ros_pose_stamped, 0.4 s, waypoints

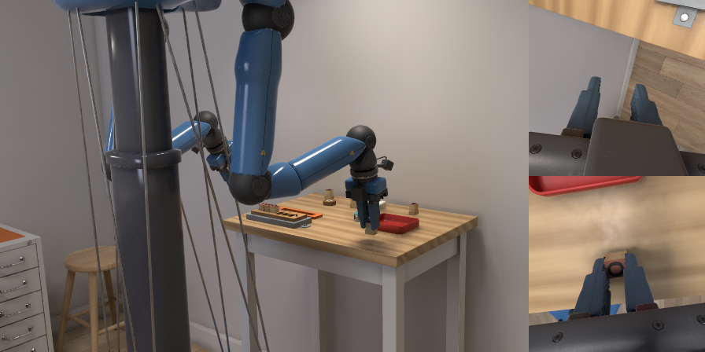R 359 -289 48, 18 0 -98, 3 -100 0, 20. L 389 227 106, 53 2 -85, -85 2 -53, 37. Base. Camera -938 -1134 475, 72 67 -19, 68 -74 -4
right_pose: {position: {x: 0.3585, y: -0.2890, z: 0.0481}, orientation: {x: -0.996, y: -0.017, z: -0.089, w: 0.001}}
right_gripper: {position: 0.0199}
left_pose: {position: {x: 0.3888, y: 0.2266, z: 0.1055}, orientation: {x: -0.675, y: 0.684, z: -0.187, w: 0.205}}
left_gripper: {position: 0.0369}
base: {forward: 0.0000, left: 0.0000, turn_left: 0.000}

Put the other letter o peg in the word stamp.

right_pose: {position: {x: 0.3647, y: -0.2229, z: 0.0941}, orientation: {x: -0.968, y: -0.173, z: -0.182, w: 0.019}}
right_gripper: {position: 0.0000}
left_pose: {position: {x: 0.3887, y: 0.2267, z: 0.1055}, orientation: {x: -0.675, y: 0.684, z: -0.187, w: 0.205}}
